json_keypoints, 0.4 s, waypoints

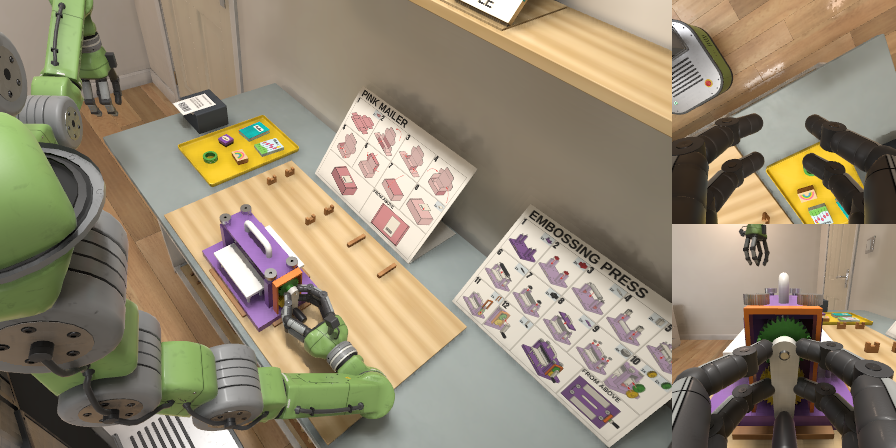R 418 -93 93, 0 100 0, 100 0 3, 16, tips 18 -15 145, 18 17 145, -18 14 145, -18 -15 144. L 301 550 251, 0 0 -100, 50 87 0, 34, tips 19 25 147, 18 -25 147, -18 -25 147, -18 25 146. Base. Camera 120 -493 895, 47 48 -74, 78 -62 9
{"right": {"points": [417.4, -213.5, 93.1, 400.1, -93.4, 92.8, 435.6, -93.6, 93.9], "thumb": [18.1, -15.0, 145.2], "index": [18.4, 16.6, 144.9], "middle": [-18.4, 14.5, 144.8], "ring": [-18.4, -15.2, 144.4]}, "left": {"points": [301.2, 550.6, 371.2, 314.4, 573.7, 251.1, 287.5, 527.1, 251.3], "thumb": [18.8, 24.6, 146.7], "index": [18.4, -25.3, 146.6], "middle": [-18.4, -24.9, 146.6], "ring": [-18.4, 24.7, 146.4]}, "base": [0.0, 0.0, 0.000]}

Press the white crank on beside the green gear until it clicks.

{"right": {"points": [416.5, -222.0, 94.5, 406.5, -102.0, 93.3, 427.3, -102.0, 93.8], "thumb": [18.1, 11.5, 130.7], "index": [18.4, -21.0, 123.4], "middle": [-18.4, -22.1, 122.3], "ring": [-18.4, 21.3, 122.9]}, "left": {"points": [301.4, 556.0, 368.2, 314.5, 578.8, 248.0, 287.6, 532.1, 248.3], "index": [18.4, -25.2, 146.7], "middle": [-18.4, -25.0, 146.6], "ring": [-18.4, 24.8, 146.4]}, "base": [0.0, 0.9, 0.003]}
